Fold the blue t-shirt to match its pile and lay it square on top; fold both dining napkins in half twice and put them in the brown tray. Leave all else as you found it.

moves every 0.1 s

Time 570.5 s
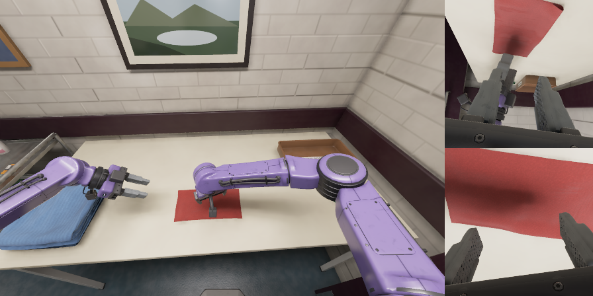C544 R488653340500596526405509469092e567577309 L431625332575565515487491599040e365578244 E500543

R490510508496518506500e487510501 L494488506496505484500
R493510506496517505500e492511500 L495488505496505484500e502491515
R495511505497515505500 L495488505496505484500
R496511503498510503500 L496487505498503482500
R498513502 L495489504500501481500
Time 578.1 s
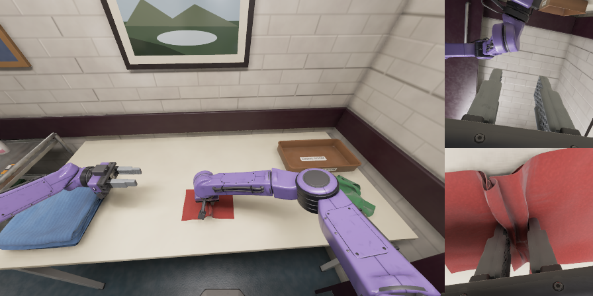C544 R483672344499598521400500495021e559590308 L426613336599508506494500600040e368574257 E500543

hold
R500502500500500500497
hold
R501502500500500500497
hold
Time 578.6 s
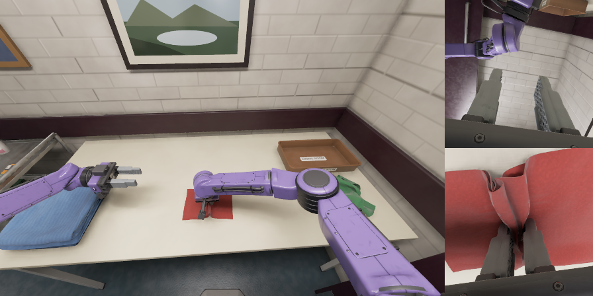C544 R483672344499598521400500495016e559590308 L426613336599509506494500600040e368574257 E500543

R500502500500500500497
hold
R500502500500500500497
hold
R501502500500500500497
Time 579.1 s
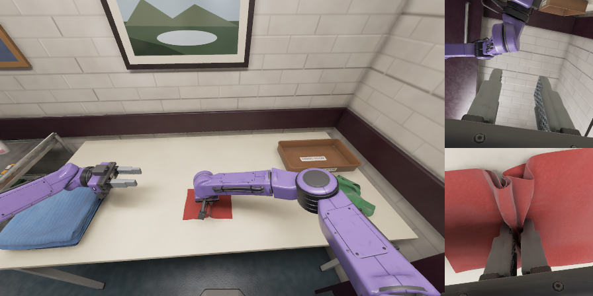C544 R483672344499598521400500495009e559590308 L426613336599509506494500600040e368574257 E500543

hold
R501502500500501500497
hold
R500502500
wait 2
R500497500
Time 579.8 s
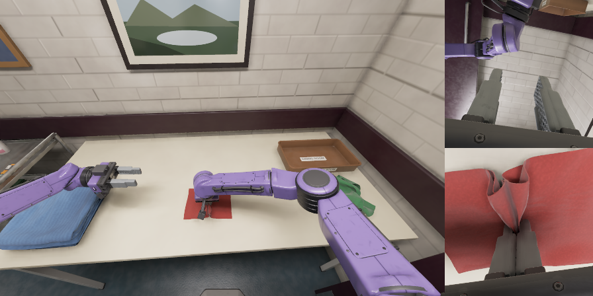C544 R483672344499598521400500496005e559590308 L426613336599509506494500600040e368574257 E500543

R500491500
R500485500
R500482500
R501481499
R500481500e504492501
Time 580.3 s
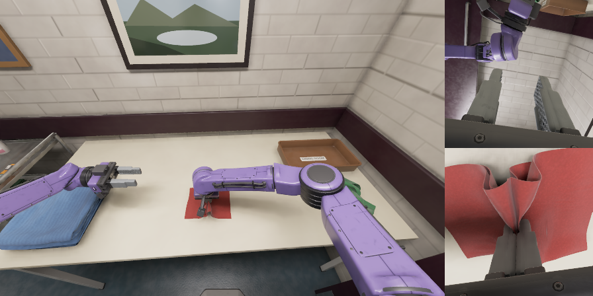C544 R484665343499598521400500496005e560585309 L426613336599508506494500600040e368574257 E500543

R500482500
R500483500
R500488500
hold
hold
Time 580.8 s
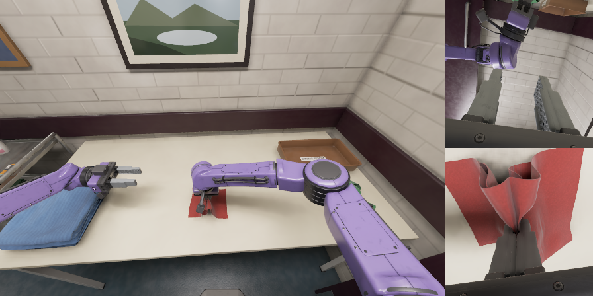C544 R483659343499598521400500496005e561582309 L426613336599508506494500600040e368574256 E500543

hold
R500493500
R500487500
R500482500
R500482499e504494500
R501481500e504494500
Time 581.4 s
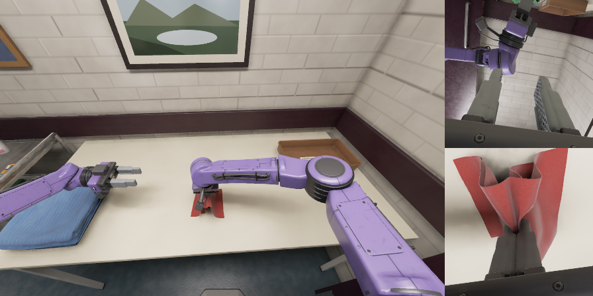C544 R483655343499598521400500496005e562579309 L426613336599508506494500600040e368574256 E500543

R501483500e502492501
R500489500
R500496499
hold
hold
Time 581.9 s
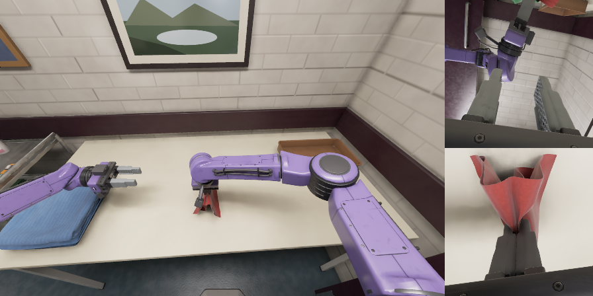C544 R484649343499598521400500496005e563577309 L426613336599508506494500600040e368574256 E500543

R500500500
hold
hold
hold
hold
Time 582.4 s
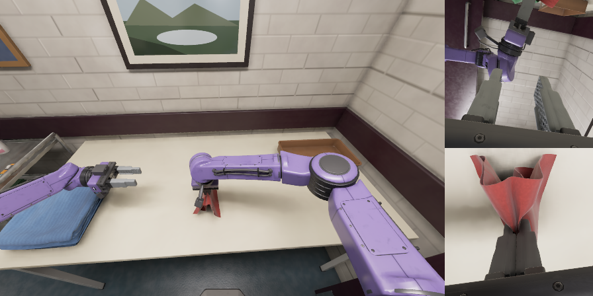C544 R483649343499598521400500496005e563577309 L426613336599508506494500600040e368574256 E500543

hold
R500493500
R501487500
R501482500
R501482500
R501481500e501493500
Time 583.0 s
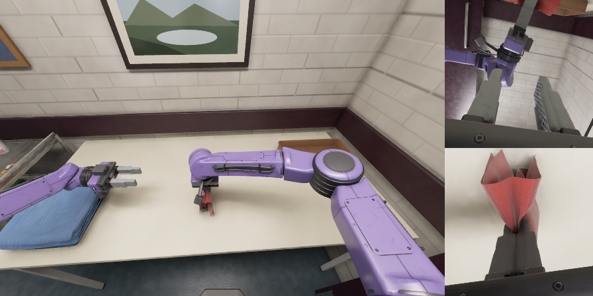C544 R484644343499598521400500496005e563573309 L426613336599508506494500600040e368574256 E500543

R502481500
R506479501
R511478502
R516478502
R519479502e518490497
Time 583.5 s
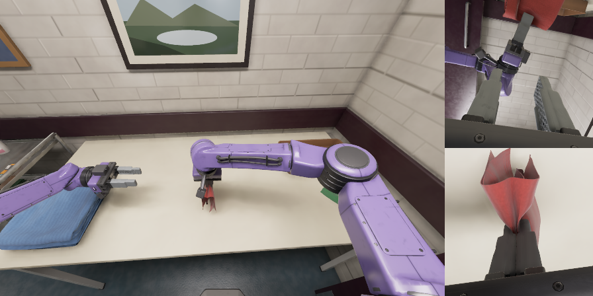C544 R486636344499598521400500496005e567568308 L426613336599508506494500600040e368574256 E500543

R522482502e519493497
R524484503e522495496
R528487504
R531490504
R533491504
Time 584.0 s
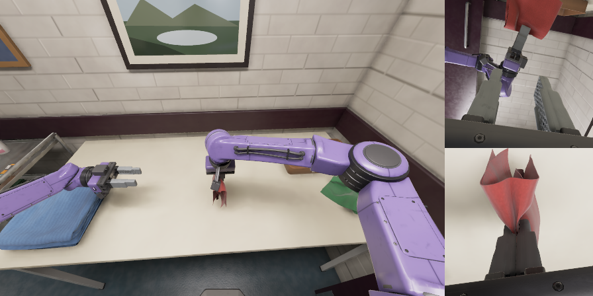C544 R499627345499598521400500496005e578565306 L426613336599508506494500600040e368574256 E500543

R534492504e529499491
R535494504e529501490
R536496504e529503489
R536497504e528502488
R534498504e525502488
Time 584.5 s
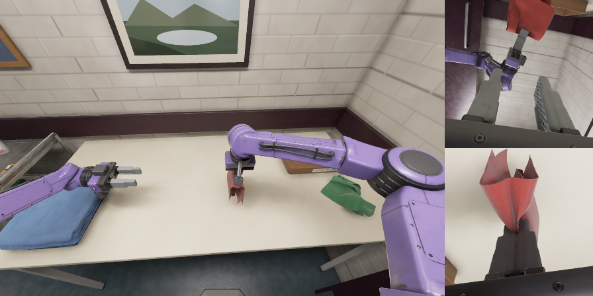C544 R515625347499598521400500496005e592565301 L426613336599508506494500600040e368574256 E500543

R523499503e516502492
hold
hold
hold
hold
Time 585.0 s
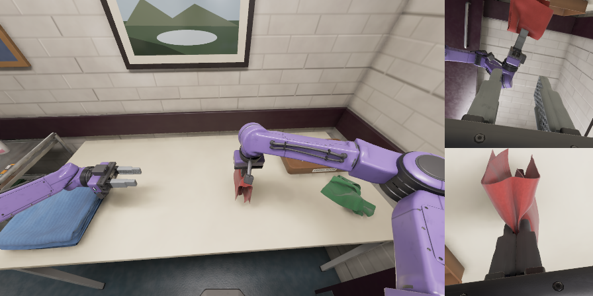C544 R521624348499598521400500496005e596566299 L426613336599508506494500600040e368574256 E500543

hold
hold
hold
hold
hold
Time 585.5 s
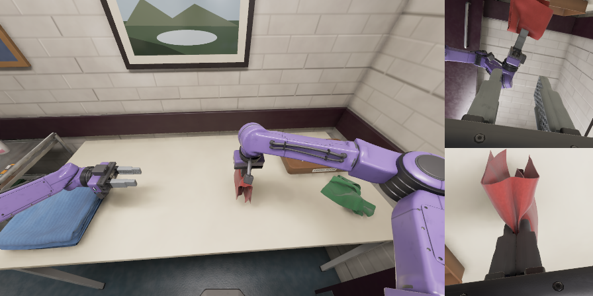C544 R521624348499598521400500496005e596566299 L426613336599509506494500600040e368574256 E500543

hold
hold
hold
hold
hold
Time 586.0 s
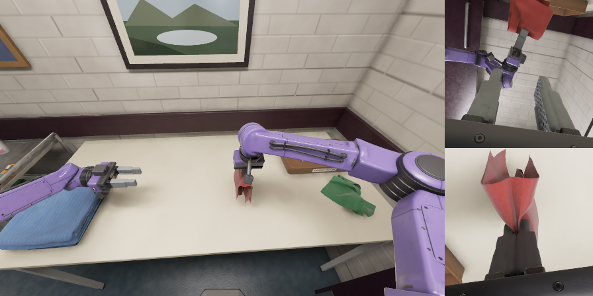C544 R520624348499598521400500496005e596566299 L426613336599509506494500600040e368574256 E500543

B502500501
B512500503
R501500500 B526500505
B541500508
B552500510
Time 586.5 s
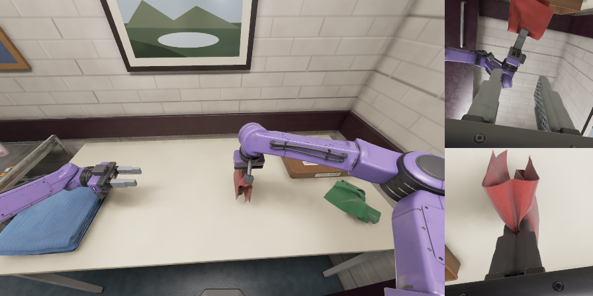C544 R521624348499598522400500496005e596566300 L426613337599509507493500600040e368574258 E500543

B559501511
B561501511
B557501510
B548500508
B536500506
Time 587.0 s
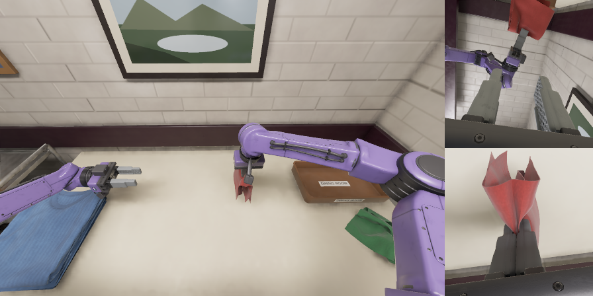C544 R521625347499598521400500496005e596566298 L426614336599508506494500600040e368574255 E500543

B521500504
hold
hold
hold
hold
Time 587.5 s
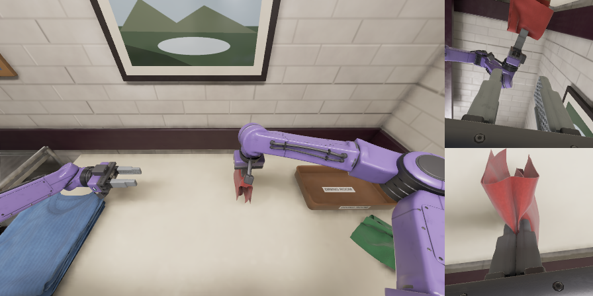C544 R521624348499598521400500496005e596566300 L426613337599508506494500600040e368574257 E500543

hold
hold
hold
E498500
E482501
